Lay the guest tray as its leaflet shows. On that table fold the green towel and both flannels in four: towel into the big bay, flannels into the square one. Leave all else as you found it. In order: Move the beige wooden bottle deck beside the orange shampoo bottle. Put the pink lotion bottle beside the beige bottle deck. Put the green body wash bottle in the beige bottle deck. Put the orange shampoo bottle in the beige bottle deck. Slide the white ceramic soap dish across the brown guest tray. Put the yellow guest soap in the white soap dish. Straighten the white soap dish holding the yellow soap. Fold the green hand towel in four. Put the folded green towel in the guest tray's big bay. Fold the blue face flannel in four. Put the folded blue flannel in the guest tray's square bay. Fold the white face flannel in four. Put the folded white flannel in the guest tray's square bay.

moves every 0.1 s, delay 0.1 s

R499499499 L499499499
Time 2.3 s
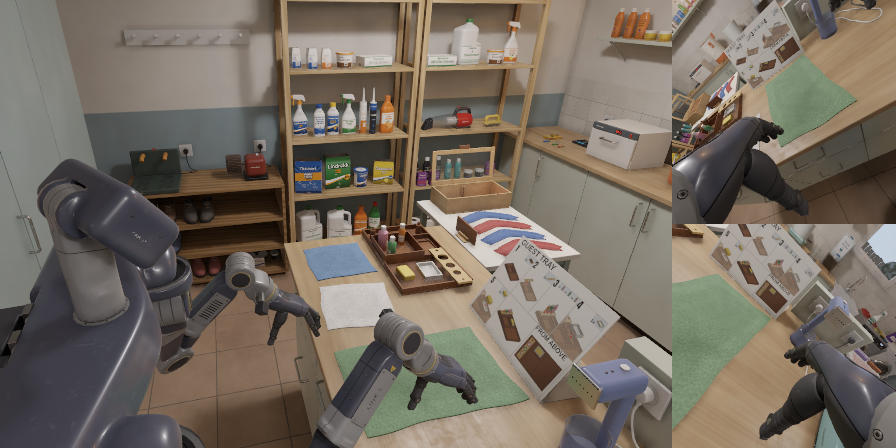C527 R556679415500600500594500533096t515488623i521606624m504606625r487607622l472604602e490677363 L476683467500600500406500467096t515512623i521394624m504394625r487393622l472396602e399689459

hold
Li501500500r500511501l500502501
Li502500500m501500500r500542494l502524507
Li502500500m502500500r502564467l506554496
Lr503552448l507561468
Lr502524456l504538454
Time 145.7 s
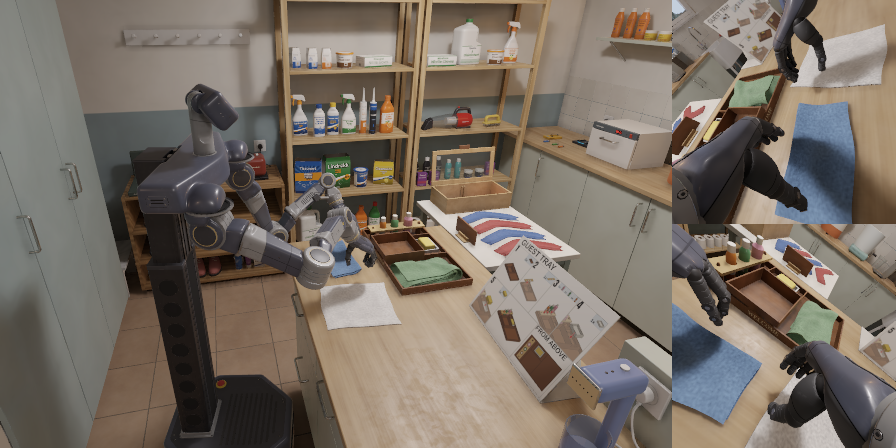C527 R521708596485598509592511538054t514513624i521581625m504581625r487581621l472584609e487656503 L508708644491599495421496561096t515509624i521398625m504398625r488397622l472399604e440700634

R490498478501498498500t501497500i500503500m500503500r500504500 L495502489500518497500t500505497
R491498478501497498500l500501500 L494503487500518497500t500505498i500495498m501495498r500495498l500496497
R491497479501497497500t500497500i500504500m500504500r501504500l500503500 L494505486500518496500t500502499i500497499l500497498
R491497479501498497500l500503500e491499476 L494508487500518497500
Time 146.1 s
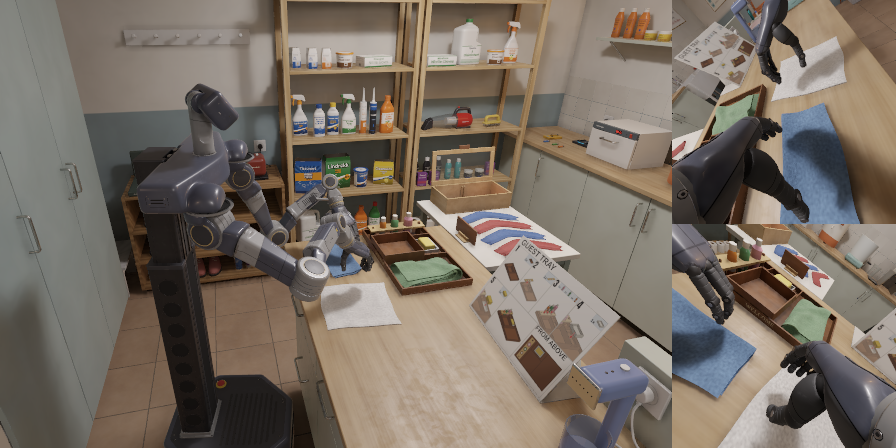C527 R518707586489599511591506542060t515509624i521584625m504584625r487585621l472586609e484658491 L506709639495600498441498581096t515517620i521390622m504389623r488388619l472392600e440700634

R490498479501498497500t500496500i500503500m500504500r500503500l500504500 L494509487500518497500l499497498
R491498478501498497500m500502500 L494509488500518497500
R493498483501498498500t500498500 L495507491500514497500
R496499492 L497503495
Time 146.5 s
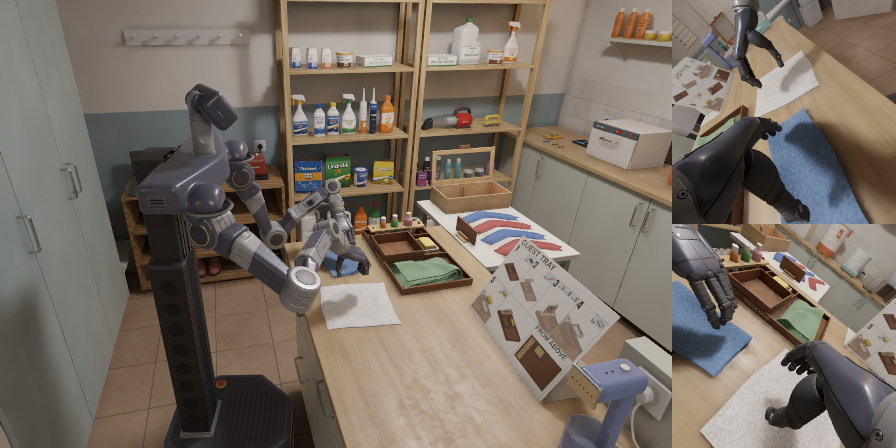C527 R514706577493599512590500545067t515506624i521588625m504588625r487588621l472591609e478659481 L504713633499600499466500594096t515518620i521388621m504388622r488387619l472390598e439700634

hold
hold
hold
hold
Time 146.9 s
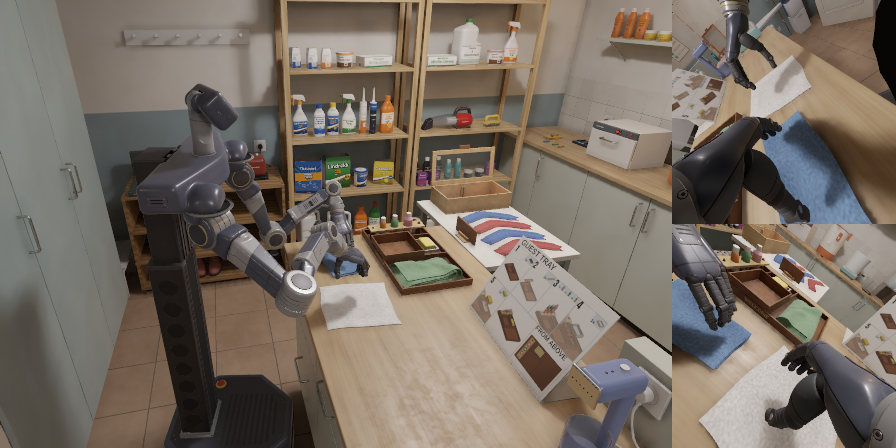C527 R513706575494599513589500545068t515505624i521588625m504588625r487589621l472591609e477659478 L504714632501600499471501596096t515518620i521388621m504388622r488387619l471390598e439700633

hold
L502508502500498500500
L504517503500496500500
L503518503500496500500
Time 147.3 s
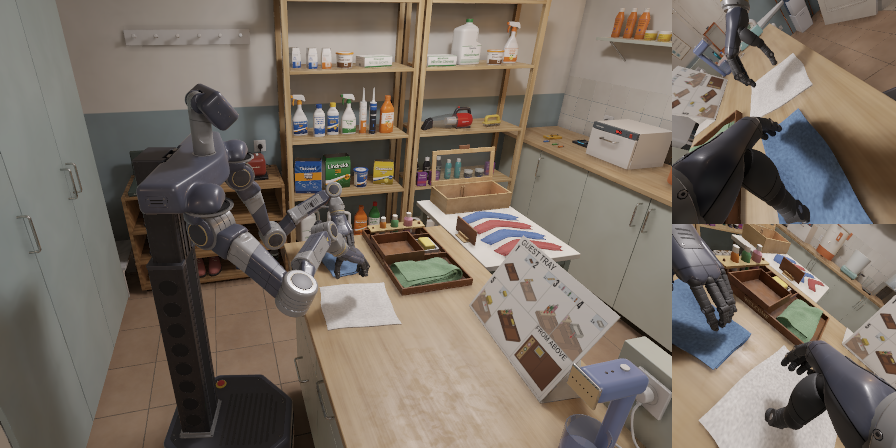C527 R514706575494599513589500545068t515505624i521588625m504588625r487589621l472591609e477659479 L505717633500600499469501595096t515518620i521388621m504388622r488387619l471390598e439700633

L501516502
L500514500
L499513499
L499507499
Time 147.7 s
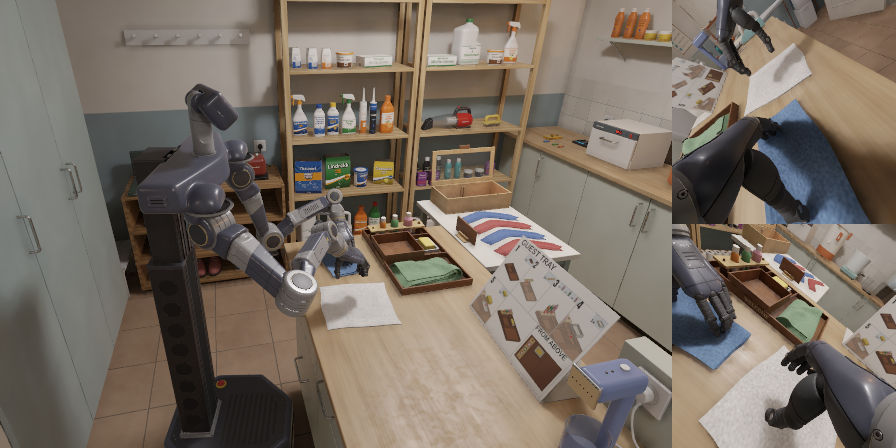C527 R514706575494599512589500545068t515505624i521588625m504588625r487589621l472591609e477659479 L506724633500600499466501594096t515518620i521388621m504388622r488387619l471390598e436702632

hold
Lt500495502i500506503m500504502r500505503l501508505
Lt500494503i500507503m500505503r500506503
Li500508503r500506502
